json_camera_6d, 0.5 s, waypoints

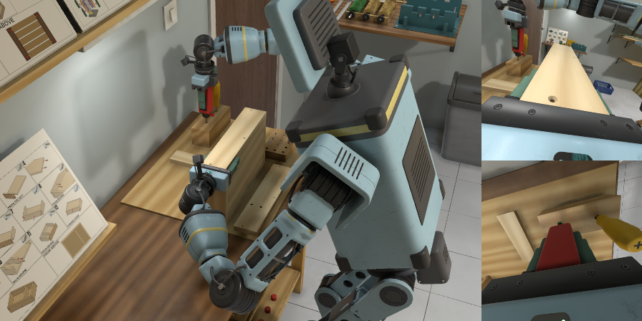R -124 -207 2210, -1 81 59, 39 -54 75, 42. L -52 -5 1874, 37 -54 76, 93 22 -30, 75. Base. Camera 1281, 0 -81 -58
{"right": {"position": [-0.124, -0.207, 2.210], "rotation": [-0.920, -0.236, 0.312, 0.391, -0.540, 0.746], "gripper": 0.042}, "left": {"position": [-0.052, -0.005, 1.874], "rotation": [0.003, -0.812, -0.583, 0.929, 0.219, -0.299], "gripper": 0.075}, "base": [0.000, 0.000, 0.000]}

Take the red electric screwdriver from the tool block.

{"right": {"position": [-0.124, -0.254, 2.175], "rotation": [-0.921, -0.236, 0.311, 0.390, -0.539, 0.746], "gripper": 0.032}, "left": {"position": [-0.053, -0.005, 1.874], "rotation": [0.009, -0.811, -0.585, 0.933, 0.217, -0.286], "gripper": 0.065}, "base": [0.000, 0.000, 0.000]}
